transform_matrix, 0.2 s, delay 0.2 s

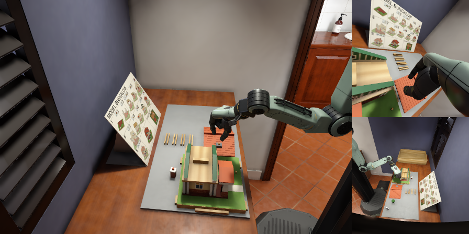R 519 91 159, 7 -3 -100, 81 -58 8, 14, tips 19 33 148, 20 80 150, 8 53 90, -13 49 80. Base. Camera 419 915 809, 27 -78 -57, -95 -32 -1
matrix: 0.577 0.814 0.073 0.519 0.817 -0.576 -0.032 0.091 0.016 0.078 -0.997 0.159; gripper: 0.014; thumb: 0.019 0.033 0.148; index: 0.020 0.080 0.150; middle: 0.008 0.053 0.090; ring: -0.013 0.049 0.080
base: 0.000 0.000 0.000

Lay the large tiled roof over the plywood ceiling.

matrix: 0.796 0.603 0.053 0.524 0.605 -0.794 -0.053 0.040 0.010 0.074 -0.997 0.142; index: 0.020 0.079 0.149
